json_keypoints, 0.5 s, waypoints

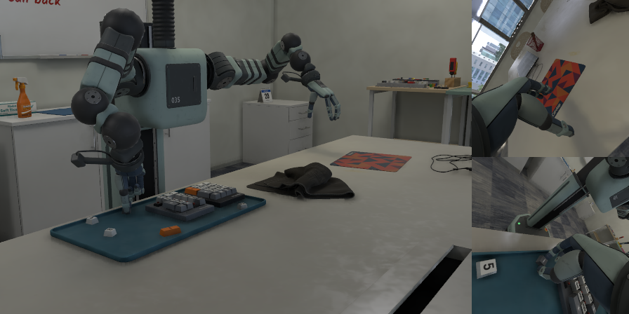R 364 -419 18, 0 1 -100, -67 75 1, 9, tips 13 24 104, 13 54 105, 5 37 62, -8 34 55. L 377 378 128, 1 0 -100, -100 8 -1, 77, tips 12 6 104, 17 -82 106, 4 -85 105, -11 -85 102. Base. Camera 1171 -1070 334, -61 77 -20, 78 62 -1
{"right": {"points": [364.3, -420.3, 138.1, 373.6, -429.4, 17.9, 354.5, -408.1, 18.2], "thumb": [12.8, 23.9, 104.0], "index": [13.1, 53.8, 104.7], "middle": [5.2, 36.6, 61.9], "ring": [-8.5, 33.9, 55.2]}, "left": {"points": [376.3, 378.0, 247.8, 328.8, 381.6, 127.5, 425.1, 373.7, 128.1], "thumb": [12.3, 6.0, 104.3], "index": [17.4, -81.8, 106.5], "middle": [3.5, -84.8, 105.0], "ring": [-10.7, -84.9, 102.5]}, "base": [0.0, 0.0, 0.000]}

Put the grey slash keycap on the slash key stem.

{"right": {"points": [364.0, -419.7, 135.3, 371.9, -427.2, 15.1, 355.8, -409.2, 15.4], "thumb": [12.5, 25.4, 103.8], "index": [12.6, 53.4, 104.6], "middle": [5.5, 36.7, 60.7], "ring": [-8.6, 33.9, 53.3]}, "left": {"points": [376.0, 377.9, 247.9, 328.5, 381.5, 127.6, 425.1, 373.6, 128.2], "thumb": [12.4, 6.5, 104.5], "index": [17.8, -85.1, 105.3], "middle": [3.7, -84.8, 105.1], "ring": [-11.3, -84.5, 102.3]}}
